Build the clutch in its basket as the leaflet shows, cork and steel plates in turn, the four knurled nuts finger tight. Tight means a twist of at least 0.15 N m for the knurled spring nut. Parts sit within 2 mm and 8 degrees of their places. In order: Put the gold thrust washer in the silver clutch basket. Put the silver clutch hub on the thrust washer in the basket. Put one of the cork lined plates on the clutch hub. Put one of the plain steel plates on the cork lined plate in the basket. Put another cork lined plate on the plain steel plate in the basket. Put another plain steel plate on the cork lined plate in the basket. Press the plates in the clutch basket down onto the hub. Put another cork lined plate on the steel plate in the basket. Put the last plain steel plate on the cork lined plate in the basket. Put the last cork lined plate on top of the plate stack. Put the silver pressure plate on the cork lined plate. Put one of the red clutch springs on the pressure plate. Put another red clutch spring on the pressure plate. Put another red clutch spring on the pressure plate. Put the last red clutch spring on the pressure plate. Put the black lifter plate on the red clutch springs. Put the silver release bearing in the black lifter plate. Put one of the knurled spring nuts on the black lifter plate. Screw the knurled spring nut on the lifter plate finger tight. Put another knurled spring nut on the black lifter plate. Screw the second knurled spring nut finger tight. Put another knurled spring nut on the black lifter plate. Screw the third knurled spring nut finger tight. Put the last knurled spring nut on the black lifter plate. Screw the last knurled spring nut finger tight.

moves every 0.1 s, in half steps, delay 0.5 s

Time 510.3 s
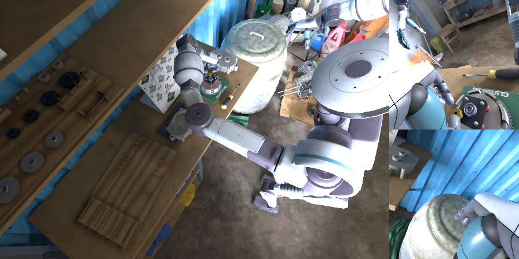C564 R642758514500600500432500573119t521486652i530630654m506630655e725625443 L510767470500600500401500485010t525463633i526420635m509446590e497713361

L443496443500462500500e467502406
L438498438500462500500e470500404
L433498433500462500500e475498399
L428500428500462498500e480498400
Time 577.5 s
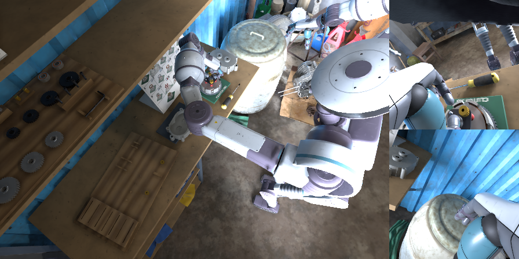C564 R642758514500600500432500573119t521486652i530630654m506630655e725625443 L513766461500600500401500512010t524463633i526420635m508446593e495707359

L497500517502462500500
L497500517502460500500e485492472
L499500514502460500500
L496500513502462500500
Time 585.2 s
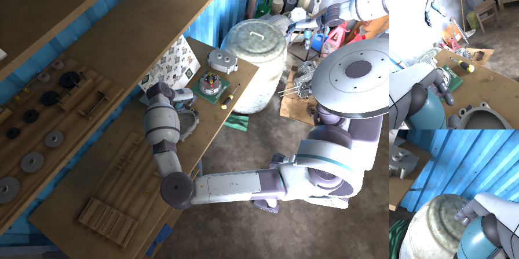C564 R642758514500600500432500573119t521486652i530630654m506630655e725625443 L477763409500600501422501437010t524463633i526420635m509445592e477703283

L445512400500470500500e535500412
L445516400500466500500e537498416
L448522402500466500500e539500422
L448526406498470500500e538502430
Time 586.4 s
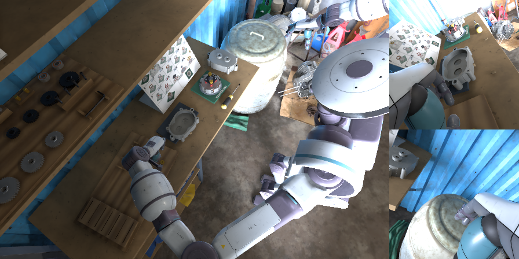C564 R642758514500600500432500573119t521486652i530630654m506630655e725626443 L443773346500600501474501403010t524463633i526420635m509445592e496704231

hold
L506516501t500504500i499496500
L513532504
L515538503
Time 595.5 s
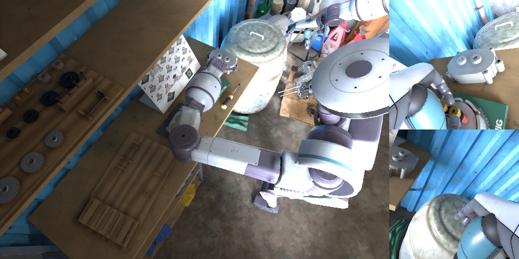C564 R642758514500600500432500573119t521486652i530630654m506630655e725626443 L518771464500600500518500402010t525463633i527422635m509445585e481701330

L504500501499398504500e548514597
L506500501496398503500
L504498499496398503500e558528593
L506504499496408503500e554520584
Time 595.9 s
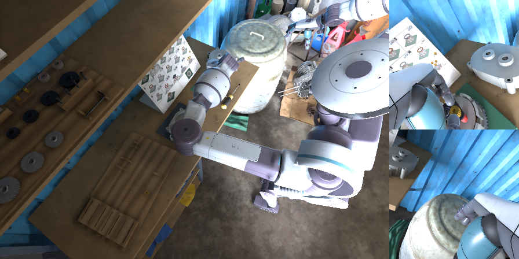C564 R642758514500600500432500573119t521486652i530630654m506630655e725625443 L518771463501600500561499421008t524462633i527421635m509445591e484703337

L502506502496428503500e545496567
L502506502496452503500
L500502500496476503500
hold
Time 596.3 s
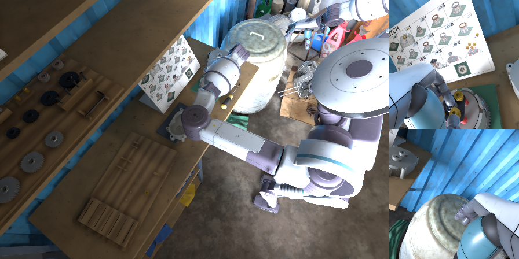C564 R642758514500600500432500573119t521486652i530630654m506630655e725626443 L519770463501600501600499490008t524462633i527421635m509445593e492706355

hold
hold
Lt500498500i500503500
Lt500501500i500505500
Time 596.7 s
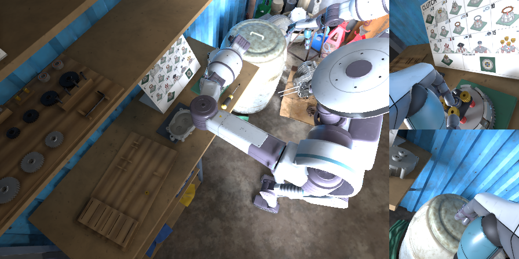C564 R642758514500600500432500573119t521486652i530630654m506630655e725625443 L519771463500600500594500533008t524462633i527421635m509445593e501709367

Li500505500
Lt501500500i500501500
Lt501496499i501502498m500500499
Lt501493498i501505497m500501496
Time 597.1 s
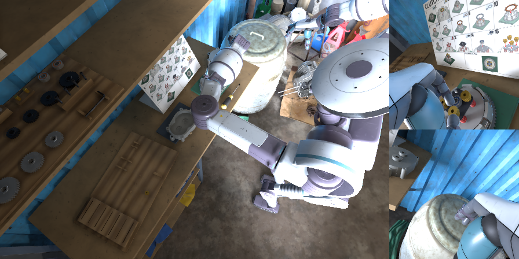C564 R642758514500600500432500573119t521486652i530630654m506630655e725626443 L519772463499600499593501536008t524462633i527421635m509445593e502709368

Lt500491497i501507496
Lm500500496
L500500500500510500500t501492497i501508497m500500496e493488493
L500500500500530500500m500500496e482478479
L498498498500558500500t501495498i501505498m500500496
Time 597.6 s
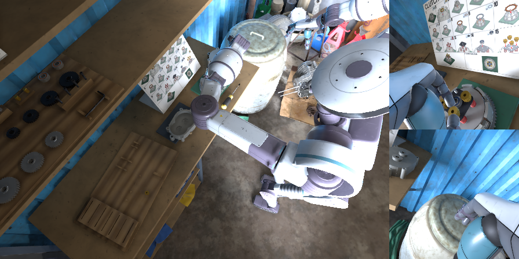C564 R642758514500600500432500573119t521486652i530630654m506630655e725626443 L519772463499600499593501536006t524462633i527425635m509445593e502709368

L498500500502586498500t501496499m500500496e451462434
L496502501502604498500t500497499i501504498m500500496
L496500499502612498500t500496499i501505498m500500496e441466399
L496500499502614498500t500495498
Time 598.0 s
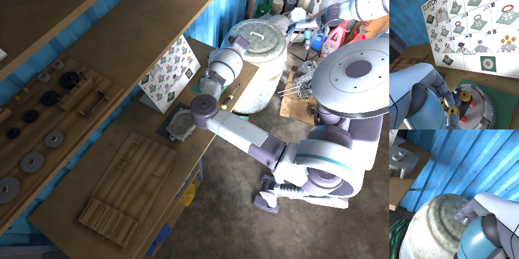C564 R642758514500600500432500573119t521486652i530630654m506630655e725625443 L519772463499600499595501531004t524460633i527425635m509446587e501708368

L496502501502614498500i501506498m500499498e453484397
L498504502504608497500t500494498i501507497m500498498
L498502502504594497500t500493498i501508497e473484428
L498502502501584496500t500493497e483470450
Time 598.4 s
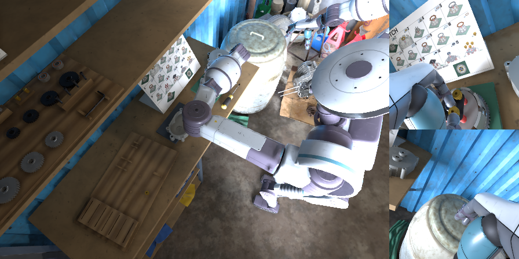C564 R642758514500600500432500573119t521486652i530630654m506630655e725625443 L519772463499600499595500470004t525460633i527425635m509446582e493701357

L498504502501576496500
L498504502501568496500e494490479
L500504502501562496500
L500502502502558498500
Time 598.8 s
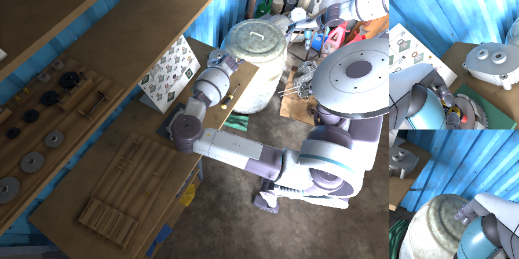C564 R642758514500600500432500573119t521486652i530630654m506630655e725625443 L519771463498600499546500411004t525460633i527425635m509444579e484697338

L500502502502558498500
L500502500500560498500e504540509
L500502502499562496500e508542521
L500502502500564498500
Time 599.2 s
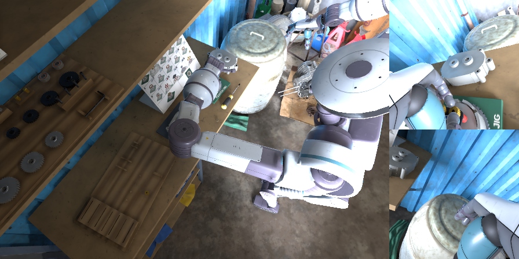C564 R642758514500600500432500573119t521486652i530630654m506630655e725625443 L518771464499600500496500400004t525459633i527425635m509444579e482692331

L502504502500572498500
L502504502498580500500e528550562
L502504502498590500500
L504504501498602500500e552518604
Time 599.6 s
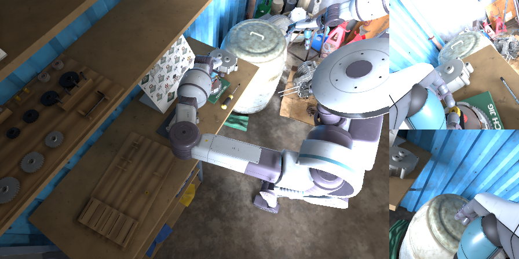C564 R642758514500600500432500573119t521486652i530630654m506630655e725626443 L518771464499600501455500411004t525459633i526425636m509444579e482698332

L504504501498610500500
L504504501496612501500e576492624
L504504499496612503500
L504502499497612505500e579474610
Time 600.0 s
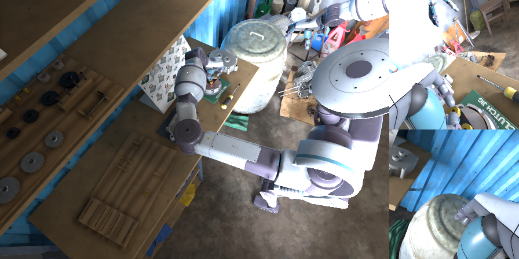C564 R642758514500600500432500573119t521486652i530630654m506630655e725626443 L519771465500600501416501446004t525459632i526425636m509444579e485708340

L502502498497600505500
L502502498496580503500e552476562
L500502498496552503500
L500502500497524505500
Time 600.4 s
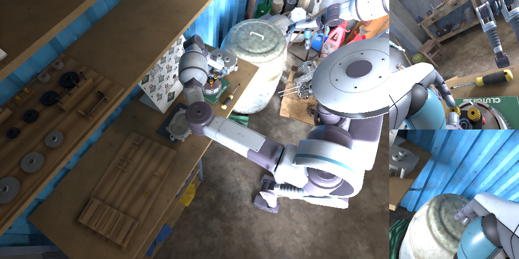C564 R642758514500600500432500573119t521486652i530630654m506630655e725626443 L520771465502600502402502521004t525459632i526425636m509444579e497711361

hold
L498502500
Lt499494498i502508495
Lt500497499i501504498
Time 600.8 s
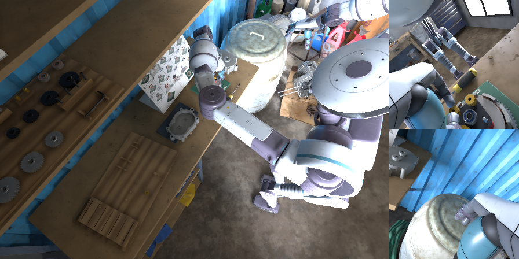C564 R642758514500600500432500573119t521486652i530630654m506630655e725625443 L520771464503600501435501576004t525459632i527425636m509444579e509707378

Lt500500499i500501500
Lt500501500i500499500
Lt500501500
Lt500502500i500498500
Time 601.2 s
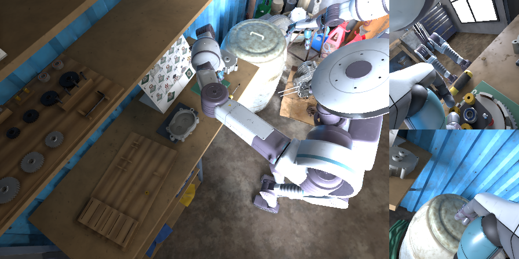C564 R642758514500600500432500573119t521486652i530630654m506630655e725625443 L520771464501600500439501579004t525459632i527425636m509444579e512705380

hold
Li499498500
hold
L500498500500488500500
L500494500500466500500t500500501i500499500m500501505
L498494500500438500500m500502509e465510462
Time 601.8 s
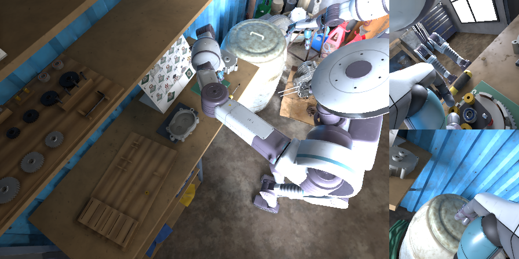C564 R642758514500600500432500573119t521486652i530630654m506630655e725625443 L520771464501600500439501579006t525461632i527424636m509444579e512705381

L494496499500412500500m500502509
L494498499500394500500t499500501m500500508e429518409
L494498499502388498500m500500506
L496498499504386497500e423514380
L495500497504386497500
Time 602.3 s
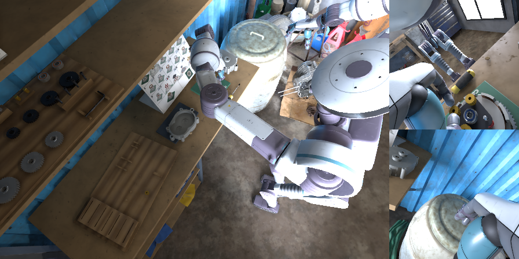C564 R642758514500600500432500573119t521486652i530630654m506630655e725625443 L520771465500600500431501572008t525462632i526422636m509444579e510706379

L495498497504392497500e438488383
L499500496504402497500
L498496498504412499500e463458417
L500498498506424499500
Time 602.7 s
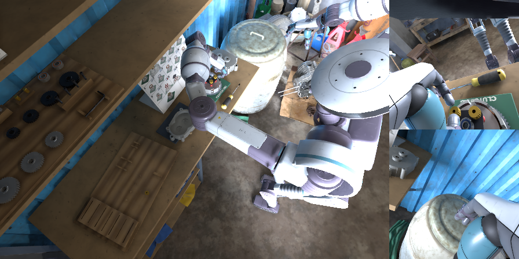C564 R642758514500600500432500573119t521486652i530630654m506630655e725625443 L519771465499600499401499511008t524462633i526421636m509446591e498709363

L500498498506434499500e482442455
L501500496504440499500
L500498498502440500500
L502500498502442500500e498446490
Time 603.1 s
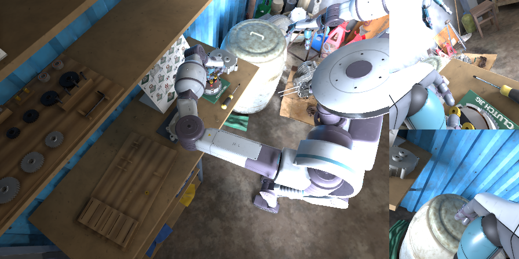C564 R642758514500600500432500573119t521486652i530630654m506630655e725626443 L519771465500600498420499439008t524462634i526421636m509446592e486707342

L500500498502442502500e499484492
L499502496500442502500e497532492
L499500496500438502500e497570492
L499504496500424502500e503602506
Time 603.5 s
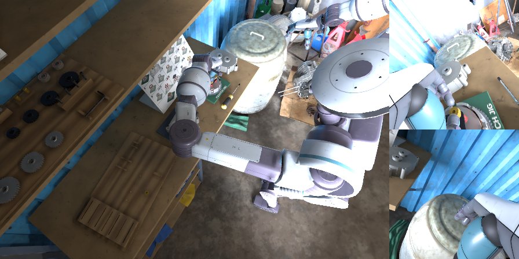C564 R642758514500600500432500573119t521486652i530630654m506630655e725626443 L518770464500600500459500409008t524462634i526421636m509446592e482695333

L498500498500408502500
L500500498500398502500
L502498500499392504500
L506500499497388505500e545518602
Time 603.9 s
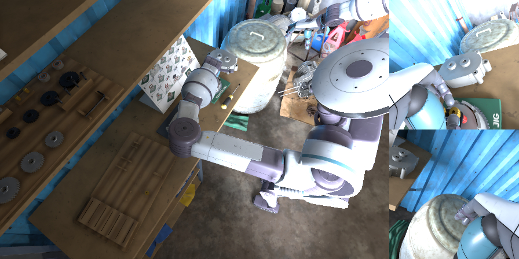C564 R642758514500600500432500573119t521486652i530630654m506630655e725626443 L519770464501600500500500400008t524462634i526421636m509446592e482691331

L506498501497386505500e553500612
L506500501497386505500e557484612
L504500499495390505500e563484609
L504502499495408505500
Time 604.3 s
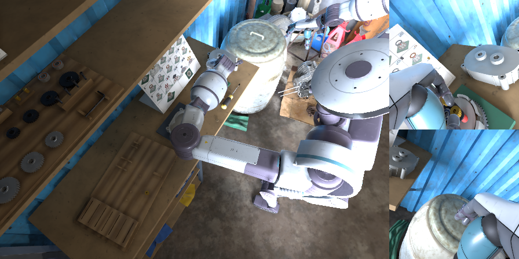C564 R642758514500600500432500573119t521486652i530630654m506630655e725626443 L518771463502600500550499413007t524462634i526421636m509446592e483706335

L504504501494432503500e544508561
L502506500496460503500
hold
L500500498
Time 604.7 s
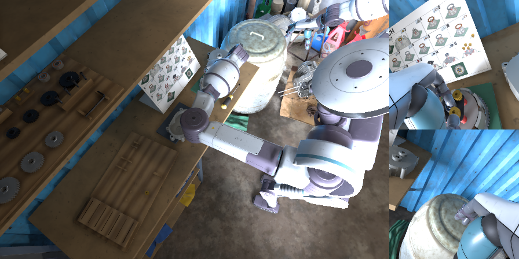C564 R642758514500600500432500573119t521486652i530630654m506630655e725626443 L519771463502600501597498475007t524462634i526421636m509446592e493708355

hold
Lt500499500i500502500
Lt500495500i500505500
hold
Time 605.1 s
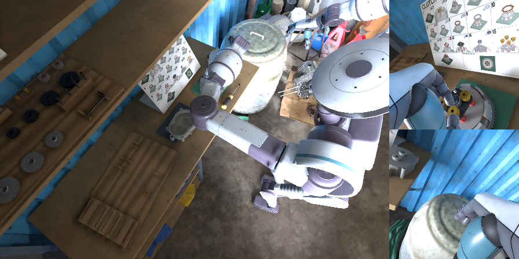C564 R642758514500600500432500573119t521486652i530630654m506630655e725626443 L519771463500600500593500536007t524462634i526421636m509446592e501709368

Lt500501500i501506500
Lt501499498i501503498
Lt501497498m500500498
L500502500500502500500t501494498i501503498m500500496
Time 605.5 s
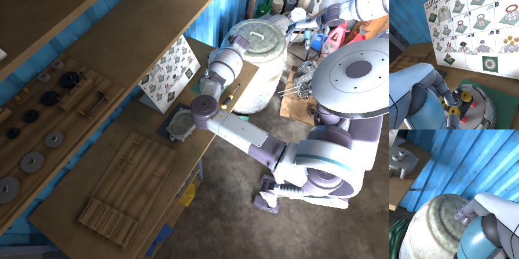C564 R642758514500600500432500573119t521486652i530630654m506630655e725625443 L519771463499600500593501537007t524462634i526421636m509446592e501709368

L500502500500520500500i500503499
L500502500500544500500t500496499m500500497e477474472
L498502500500574500500m500500498
L498502500500598498500m500500498e448458424
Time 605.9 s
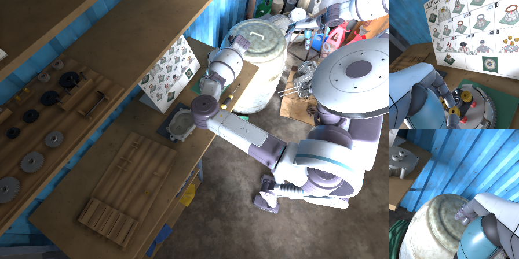C564 R642758514500600500432500573119t521486652i530630654m506630655e725625443 L519771463499600500593501537005t524461634i527426636m509446592e501709368

L496504499500610498500
L496502499502612498500e442470397
L498502500502612498500
L498504502502612498500e458486404
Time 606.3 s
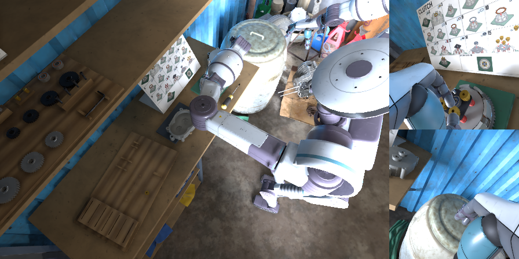C564 R642758514500600500432500573119t521486652i530630654m506630655e725626443 L519771463499600499597501523003t524460633i527425635m509446588e499707366

L498504502503602495500
L498502500503590495500e479476441
L498504502501580496500e487470462
L498502502501572496500
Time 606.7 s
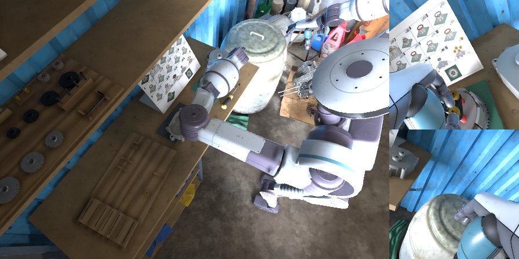C564 R642758514500600500432500573119t521486652i530630654m506630655e725626443 L519771463499600499587500451003t524459633i527425635m509446587e489699349

L500504502501564496500
L498502502502560498500
L500502502502558498500
L500504502501560496500e501536506
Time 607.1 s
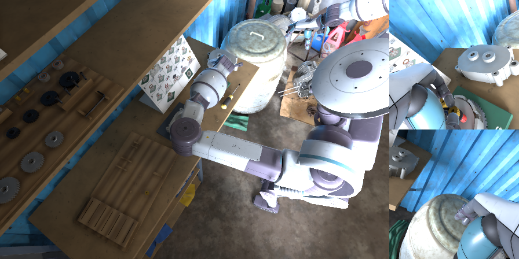C564 R642758514500600500432500573119t521486652i530630654m506630655e725626443 L519772463499600499540500408003t524459633i527425635m509446586e482695334

L502504502499560496500e505538515
L502502502500562498500
L502504502500568498500e517556536
L502504502500578498500
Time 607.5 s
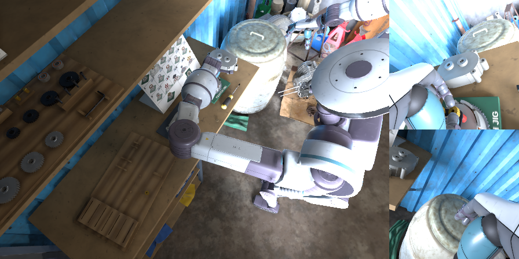C564 R642758514500600500432500573119t521486652i530630654m506630655e725625443 L519771464499600500485500401003t524459633i526425636m509446586e481693331

L503504504498586500500
L505506503498596500500e546534595
L504504501498606500500
L504504501496612499500e569496624
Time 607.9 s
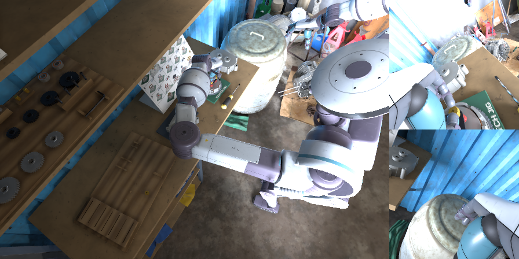C564 R642758514500600500432500573119t521486652i530630654m506630655e724625443 L519771464500600501451500413003t524459633i526425636m509446586e482701333

L506504501496614501500
L506504501496614503500e582478615
L506504499496610503500
L504502499496592503500e563476576
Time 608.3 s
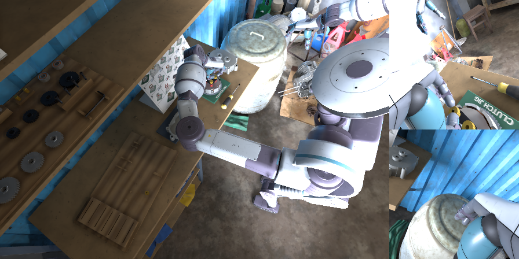C564 R642758514500600500432500573119t521486652i530630654m506630655e725626443 L519771465500600502408501461003t524459633i526425636m509446586e489711347

L504502499496566503500
L500502498496536503500
hold
hold
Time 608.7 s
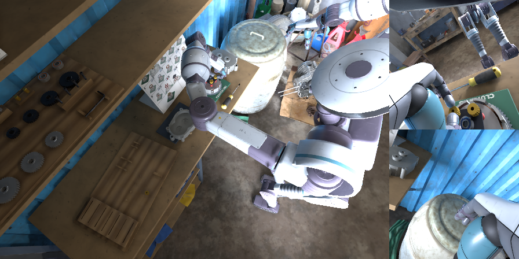C564 R642758514500600500432500573119t521486652i530630654m506630655e725626443 L520771465501600502408500540003t524459633i527425635m509446586e502709369

hold
Lt501497499
Lt500499500i500501500
Lt500501500i500499500
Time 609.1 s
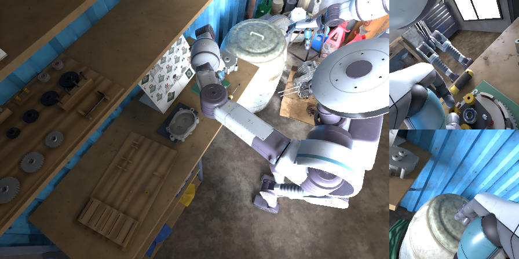C564 R642758514500600500432500573119t521486652i530630654m506630655e725625443 L520771464501600501438500578003t524459633i527425635m509446586e511706380

hold
Lt500501500i500499500
Lt500502500i500498500
Lt500502500i500498500
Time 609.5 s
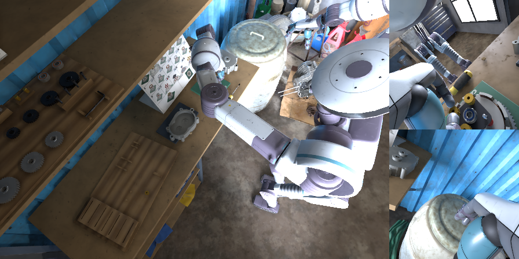C564 R642758514500600500432500573119t521486652i530630654m506630655e725625443 L520771464500600500439500579003t524459633i527425635m509446586e511706380

Lt500503500
L500500500500498500500t500501500
L500496500500478500500m500500503
L500494502500454500500i500499500m500500504e477504474
L496496501500424500500m500500505
L494496501500402500500e437516422
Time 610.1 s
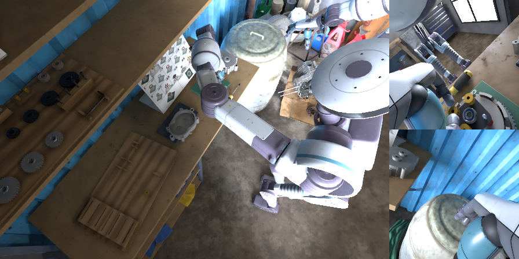C564 R642758514500600500432500573119t521486652i530630654m506630655e725625443 L520772464500600500439501579006t524461633i527423636m509446586e512706380

L494500499502388498500m500500502
L496498499502386498500e422518384
L495498497504386497500m500500501e424508376
L496496499504388497500
